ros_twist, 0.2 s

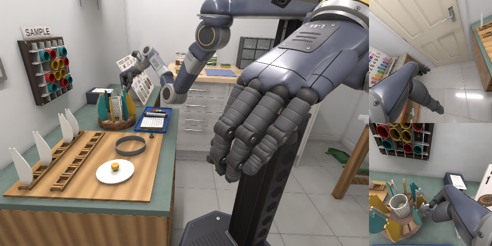R 331 -616 147, 28 32 -90, 68 -73 -5, 0, tips 15 37 125, 17 50 125, 7 45 63, -10 43 56, -22 41 51. L 361 311 359, 0 0 -100, -100 0 0, 96, tips 15 12 123, 21 -106 124, 4 -106 125, -13 -107 122, -28 -104 102. Base. Camera 537 449 485, -43 -79 -44, -89 46 5

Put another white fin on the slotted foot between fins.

right_twist: {linear: {x: -0.009, y: -0.007, z: -0.009}, angular: {x: 0.01, y: 0.01, z: 0.00}}
right_gripper: {position: 0.000}
right_thumb: {thumb_x: 0.000, thumb_y: 0.000, thumb_z: 0.000}
right_index: {index_x: 0.000, index_y: 0.000, index_z: 0.000}
right_middle: {middle_x: 0.000, middle_y: 0.000, middle_z: 0.000}
right_ring: {ring_x: 0.000, ring_y: 0.000, ring_z: 0.000}
right_little: {little_x: 0.000, little_y: 0.000, little_z: 0.000}
left_twist: {linear: {x: 0.000, y: 0.000, z: 0.000}, angular: {x: 0.00, y: 0.00, z: 0.00}}
left_gripper: {position: 0.096}
left_thumb: {thumb_x: 0.000, thumb_y: 0.000, thumb_z: 0.000}
left_index: {index_x: 0.000, index_y: 0.000, index_z: 0.000}
left_middle: {middle_x: 0.000, middle_y: 0.000, middle_z: 0.000}
left_ring: {ring_x: 0.000, ring_y: 0.000, ring_z: 0.000}
left_little: {little_x: 0.000, little_y: 0.000, little_z: 0.000}
cmd_vel: {linear: {x: 0.000, y: 0.000}, angular: {z: 0.00}}
